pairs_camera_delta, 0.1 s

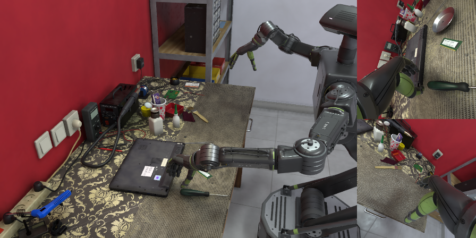R 327 -260 1694, 3 85 52, -96 -13 26, 96, tips 15 -12 123, 21 106 124, 4 106 125, -13 107 122, -28 104 102. L 5 221 1222, -35 82 45, 37 56 -74, 42, tips 15 -18 124, 21 -74 125, 4 -75 125, -13 -76 121, -27 -78 109. Camera 880, -2 -86 -52

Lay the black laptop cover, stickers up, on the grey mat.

R: position x=+0 y=+0 z=+0 rotation rx=+0.0 ry=+0.0 rz=+0.1 | L: position x=-14 y=-6 z=+7 rotation rx=+4.2 ry=-10.4 rz=-11.0 thumb thumb_x=+0 thumb_y=+0 thumb_z=+0 index index_x=+0 index_y=-1 index_z=+0 middle middle_x=+0 middle_y=+0 middle_z=+0 little little_x=+0 little_y=+0 little_z=+0
